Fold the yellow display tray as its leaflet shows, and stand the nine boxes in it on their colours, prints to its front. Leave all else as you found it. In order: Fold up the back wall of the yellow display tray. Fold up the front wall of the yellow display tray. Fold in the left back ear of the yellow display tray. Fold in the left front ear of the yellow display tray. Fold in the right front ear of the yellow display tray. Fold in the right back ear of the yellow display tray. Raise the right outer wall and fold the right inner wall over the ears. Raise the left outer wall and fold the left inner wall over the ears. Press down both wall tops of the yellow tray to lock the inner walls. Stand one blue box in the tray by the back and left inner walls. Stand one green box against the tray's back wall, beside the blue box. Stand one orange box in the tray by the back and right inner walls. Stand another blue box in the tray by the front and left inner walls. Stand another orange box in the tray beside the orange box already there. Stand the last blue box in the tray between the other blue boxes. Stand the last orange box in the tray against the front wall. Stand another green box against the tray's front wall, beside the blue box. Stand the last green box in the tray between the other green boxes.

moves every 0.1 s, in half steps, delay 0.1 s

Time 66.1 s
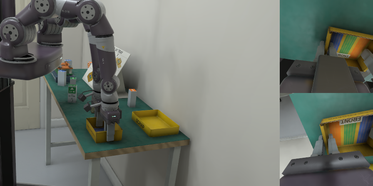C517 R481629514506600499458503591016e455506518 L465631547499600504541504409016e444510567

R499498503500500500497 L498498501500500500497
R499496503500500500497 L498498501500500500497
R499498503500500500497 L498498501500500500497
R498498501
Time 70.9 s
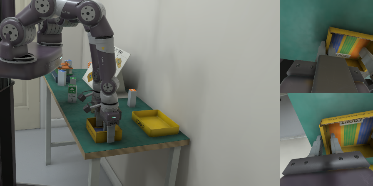C517 R481631514507600499458504591028e455507518 L465631547499600503540504408011e444510567

L498506501
L498510501
hold
L499508503500500500517
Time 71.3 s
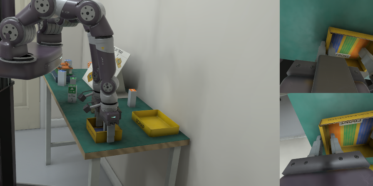C517 R481630515507600499458504591028e455507518 L465631547499600503540503408010e444510567

hold
L498506501
hold
hold
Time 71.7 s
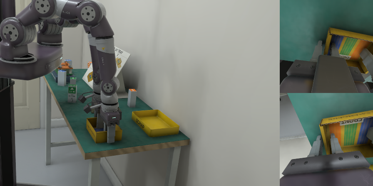C517 R481631514506600499458503591028e455508518 L465632547499600503540504409027e444511567

hold
hold
hold
R498496501 L499494503
R498484501e500488500 L499484503e503488501
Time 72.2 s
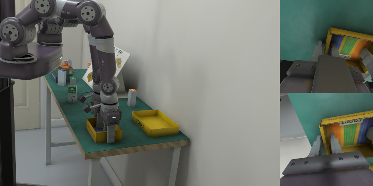C517 R481631514507600499458504591028e455507518 L465632547499600503540503408027e444511567

R499470503e502474499 L499470503e502474499
R499456503e503460501 L496458502e502462499
R498448501e500452500 L496448502e501452502
R498442501e498448501 L498442501e499448503
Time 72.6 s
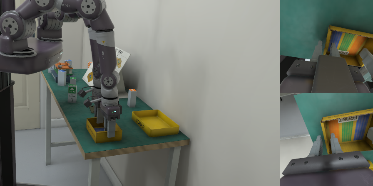C517 R481623514507600499458504591028e455502518 L465625547499600503540503408027e444505567

R499450503e498454501 L499450503e501454502
R499454503e500458500 L499456503e503460501
R498458501e502460499 L499458503e502462499
R496458502e502462499 L498458501e502462499
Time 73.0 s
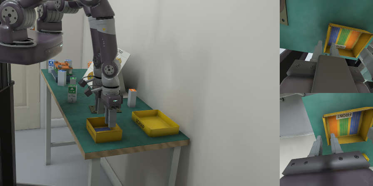C517 R481612514507600499458504591028e455491518 L465614547499600503540503408027e444494567

R496456502e500460500 L498458501e502460499
R499454503e500458500 L498454501e502458499
R499458503e504462500 L497458503e503462501
R497470503e506472499 L497470503e504474498
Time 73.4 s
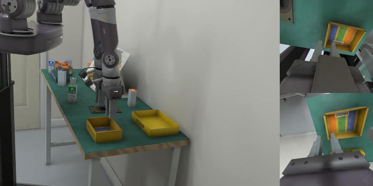C517 R481603514507600499458504591028e455481518 L465604547499600503540503408027e444485567

hold
R498496501
hold
hold
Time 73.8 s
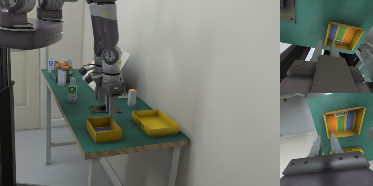C517 R481601514506600499458503591028e455478518 L465602547499600503540504409027e444481567

hold
L489490550500488500503
R494498511500500500505 L480484600500476500506
R475498552501502506500 L477480619499472498500
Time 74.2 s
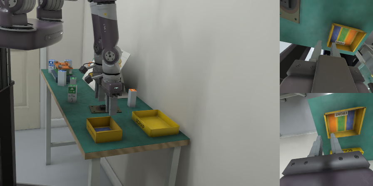C517 R481601514507600499458503591028e455478518 L464602551499600503543504410030e445479568

R453498592500502511506 L477480619499472498500
R446496602500500511500 L481482611500474500500
R447498595500500509500 L482484599500476500500
R449500594497502514505 L482484595502476499505
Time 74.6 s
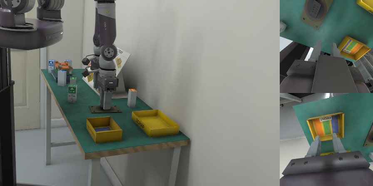C517 R472601533500600499458501591037e455476530 L459597578499600502562502422033e451471581

R443500601493502525500 L480484605501474497500
R439498610490500526504 L476482615503472497500
R438498614491500515500 L476480620504470498500
R443498614493502503505 L477480619504470498505
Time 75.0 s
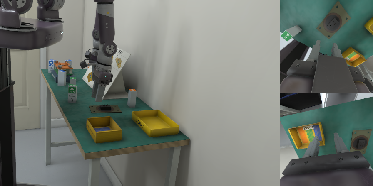C517 R460601555485599493459500591046e452478550 L455594601499600500577501436038e451467600

R445500613494502496500 L477482617504472498500
R445500613496500495505 L475484618502472499500
R444500612496500495500 L477482617502472499500
R447502614501502493505 L474482616502470499505
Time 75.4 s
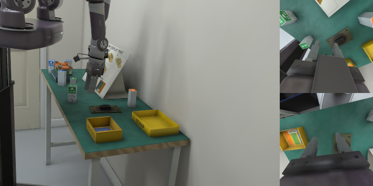C517 R448602580487598488460506591056e441479571 L451590627499600500589501453043e449463623

R453502618508502488500 L474482616502470499500
R458500610515500485500 L475482613502472499500
R459500587520500485500 L477482613502472499500
R467500556519502489500 L477484604502472499505
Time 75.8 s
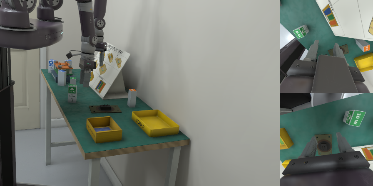C517 R439602604497600493461505592061e428480586 L446586652500600500596500473048e442459647

R484498524 L482486589500476500500
L484488574500480500500
L485490565502484499500
L488492549503490501500
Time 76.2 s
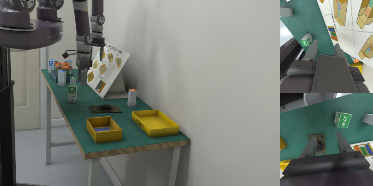C517 R436602609500600500462500592061e423480588 L443584669500600499599500489053e433457660

L492496532
L490496522503496501500
L492494523
L496492521500498500500
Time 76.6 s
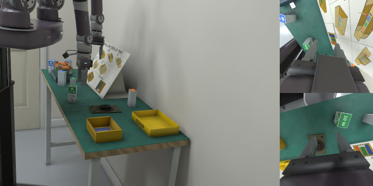C517 R436602609500600500462500592061e423480588 L442583677499600500600501494053e430457665

hold
L499498503
hold
hold
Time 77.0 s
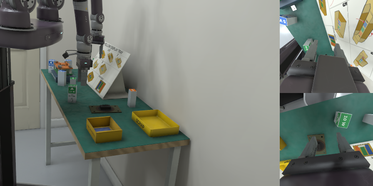C517 R436602609500600500462500592061e423480588 L441582680499600500600501495053e429457666

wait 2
R497498497 L498498494
R498498494
L498496494
Le534488542
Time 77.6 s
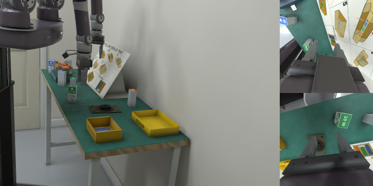C517 R436602609500600500462500592061e423480588 L441582680499600500600501495053e429457666

Le534490544
R497500499
B499502500
B495508500
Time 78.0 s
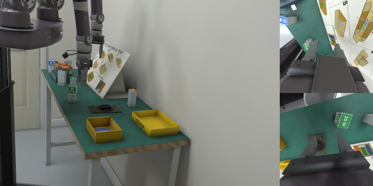C517 R435602609500600500462500592061e423480588 L441582680499600500600501495053e429457666

B491517500
B486526501
B481534501
B477541501
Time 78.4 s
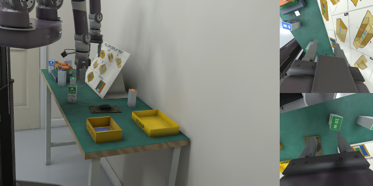C517 R431602617499600500462500592061e420480595 L437582688499600500600501495053e426457673

B474547501
B471552501
B469556501
B468558501
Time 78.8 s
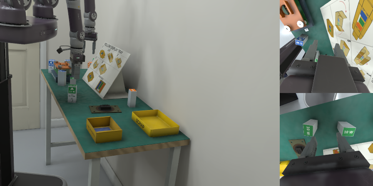C517 R420602639500600500461500592061e409480616 L426582710499600500600501495053e415457694

B467559501
B467559501
B468557501
L498498496 B471553502
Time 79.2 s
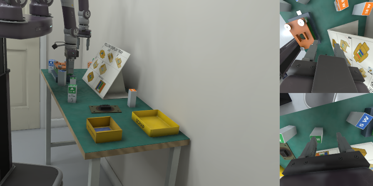C517 R407602666500600500461500592061e396480642 L412582737499600500600501495053e402457720

B473549501
B476543501
B480536501
B484528501
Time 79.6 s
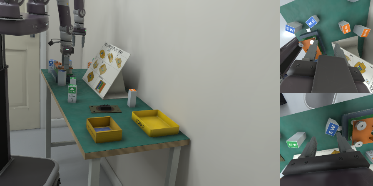C517 R396602687500600500461500592061e385480664 L401582758500600500600500496053e390457742

B489520500
B494511500
hold
hold
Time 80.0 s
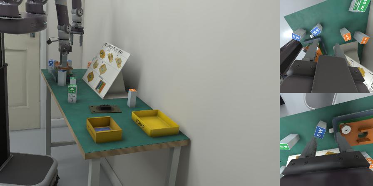C517 R392602695500600500461500592061e380480674 L396582766500600500600500496053e385457751

hold
hold
hold
hold
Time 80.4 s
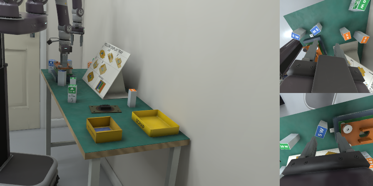C517 R392602694500600500461500592061e380480674 L397582765499600500600501496053e385457752

hold
hold
hold
hold
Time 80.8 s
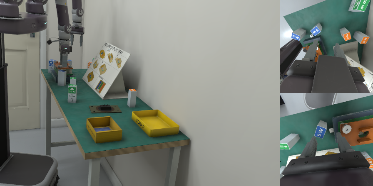C517 R392602695500600500461500592061e380480674 L397582765499600500600501496053e385457752

R497492488500530500497 L526516530
R495488478499560498500 L553534562
R498496475499574498497 L564542572
R498504475500570500500 L566540572
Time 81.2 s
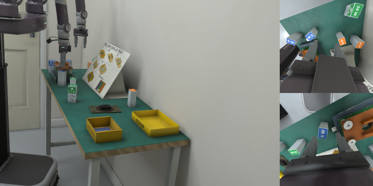C517 R392601692500600500482500598058e380478673 L403586772499600500600501496053e388462755

R499504483502544499500 L566540572
R498500490 L563538571
R497498497 L563538571
L561538570503500497500
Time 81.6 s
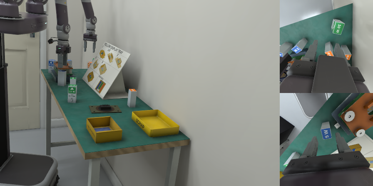C517 R392602689500600501516499599055e381478671 L419597790499600499600501496053e394477762

L547530554
L530518535
L515506515
L503500503
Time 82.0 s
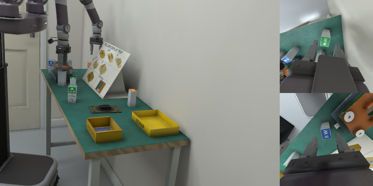C517 R392602689500600500515500599055e381478672 L428603800500600500600500496053e398492765

hold
hold
R497516499498502501497 L492514492500500500497
R497534499 L487534486
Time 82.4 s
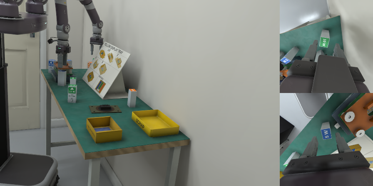C517 R392602689500600500515500599055e381478672 L428603800500600500600500496053e398493766

R499550498500500500497 L489552490500500500497
R499556498 L496556495
R497540497500500500497 L497538497502500499497
R497516497 L499514498
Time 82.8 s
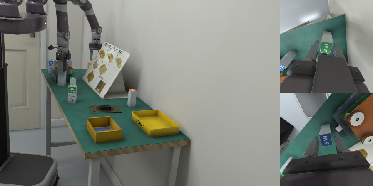C517 R392613689499600499516501599046e382488674 L427615799500600500600500496044e398501766

R499502498502500499497
R498498496
hold
R497498499500500500497 L497498499500500500497
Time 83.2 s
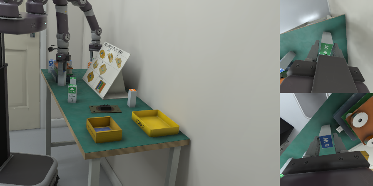C517 R391614689500600500516500599043e382490674 L427615799500600501600500496044e398503766

hold
R497498499500500500497 L497498499500500500497
R499498498
R499498498500500500497 L498496496500500500497
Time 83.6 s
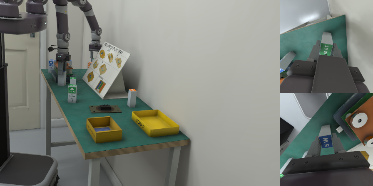C517 R391614689499600499516501599037e382490674 L427616799500600500600500496038e398503766

hold
R497500499501500497497 L497498497499500498497
L497498499
R497500497500500500497 L497498499500500500497
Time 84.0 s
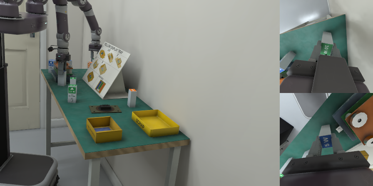C517 R391614689500600500516500599033e382490674 L427615799500600500600500496033e398503766

hold
R499500498500500500497 L499498498500500500497
hold
L499498498500500500497
hold
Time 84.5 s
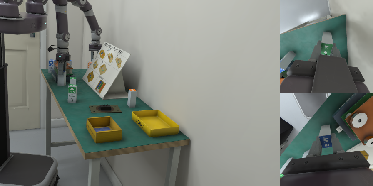C517 R391614689500600500516500599032e382490674 L427615799500600500600500496032e398503766

hold
R507456491492480508500 L494452485
R516416482486456513500 L489406470
R520412470486434517500 L485392450
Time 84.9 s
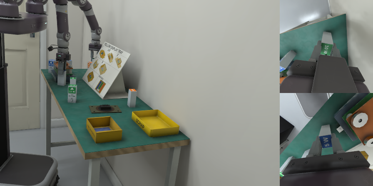C517 R392611689498600497510503599032e383487673 L427612798500600500600500496032e398499766

R518428457488418523500 L479400431
R515438450498412520500 L475414417
R511442445507412517500 L474430409
R511448441511412515500 L471456397
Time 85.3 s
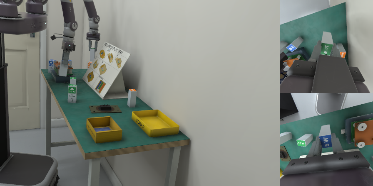C517 R396595681489599487455507589032e386474667 L423591784500600501600500496032e396474758

R514454437511410515497 L468476387498496501500
R522466436513410514500 L473486383498484501500
R527478432515410513500 L482488383498468501500
R530490428515412513500 L490488382497452499500
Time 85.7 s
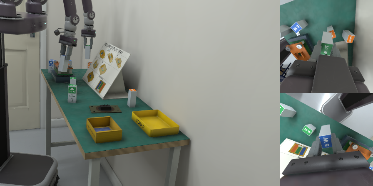C517 R399586669487598488413495549032e390464657 L418585765500600501600500499032e396462746

R532494427516412511500 L496486380497442499500
R532496429519410503500 L498486379497440499500
R534498433521414493500 L497490377498438501500
R528498440517436484500 L497492377498438501500
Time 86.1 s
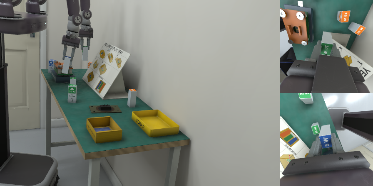C517 R408584653487599492404486475032e396461645 L416582737500600501592499540032e400457730

R524496450512460482500 L498494379497438499500
R514496472507480486500 L498498379497436499500e505500406
R505498491502494495500 L497502383498440501500
L500500404500456500500
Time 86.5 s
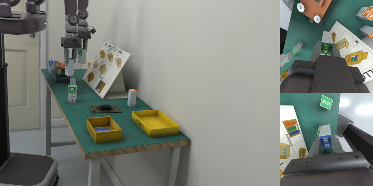C517 R413584642500600500417499444032e397459636 L415582711500600500564500577032e403455710

L500500430500474500500
L501500462
hold
hold
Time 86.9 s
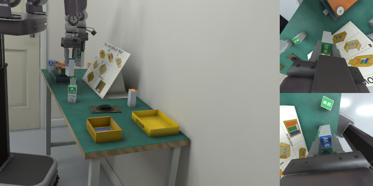C517 R413584642500600499418499443032e397459636 L415583696500600500545500589032e405456698

hold
R497498499
hold
B503496500
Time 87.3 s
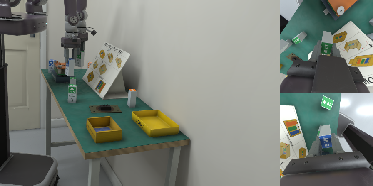C517 R413584642500600499417499444032e397459636 L415583696500600500546500589032e404456698

B508489500
B514481501
B520474501
B525466500
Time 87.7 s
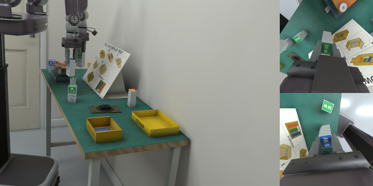C517 R416583639500600499418499443032e400459631 L418582692500600500545500589032e407456693

B530460500
B534455501
B537452501
B538449501
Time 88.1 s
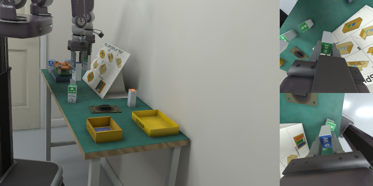C517 R428584621500600499418499443032e412459614 L430583674500600500545500589032e420456676

B540446501
B541445501
B541446501
B539447501
